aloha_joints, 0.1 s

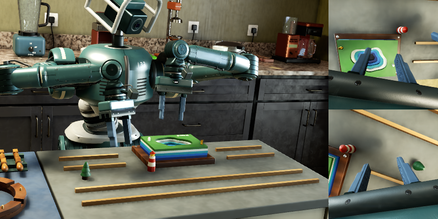R joints 96 40 -83 113 -96 88 40, 458 -110 98, 30 10 -95, 54 -84 8, 56. L joints 106 33 -81 114 -82 93 71, 402 69 155, 22 -9 -97, -21 -98 4, 50. Torso joints 266. Base. Camera 1707 -528 537, -89 39 -25, 38 92 8
[1.851, 0.568, -1.417, 1.996, -1.435, 1.628, 1.246, 0.46, 1.674, 0.690, -1.441, 1.980, -1.682, 1.538, 0.700, 0.51, 0.266, 0.000, 0.000, 0.000]

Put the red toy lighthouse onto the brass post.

[1.804, 0.412, -1.469, 1.795, -1.445, 1.627, 1.193, 0.46, 1.676, 0.807, -1.459, 1.989, -1.700, 1.543, 0.853, 0.51, 0.266, 0.000, 0.000, 0.000]
